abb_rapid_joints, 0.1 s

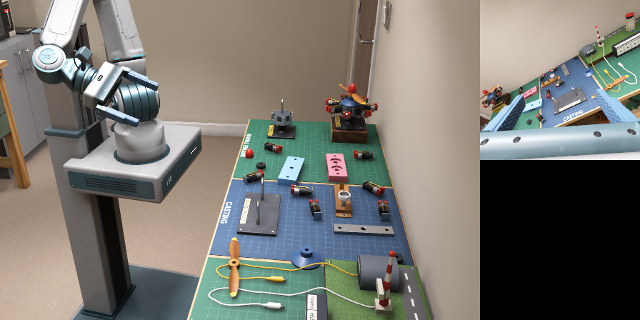R joints 48 -17 -50 143 53 78 76, 196 -213 1137, 91 14 -38, -2 -92 -39, 110. Torso joints 502. Base. Camera 693 -1147 1530, -24 85 -47, 96 27 -1
MoveAbsJ [47.6,-17.3,-50.1,142.8,52.8,78.4,75.9], vmax, fine, tool0;
g_MoveTo 110.0;
Set_torso [501.6];
Set_base [0.0,0.0,0.0];

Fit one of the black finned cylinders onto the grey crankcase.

MoveAbsJ [42.8,-14.9,-52.3,142.4,54.1,77.6,77.0], vmax, fine, tool0;
Set_base [-0.2,0.0,0.0];
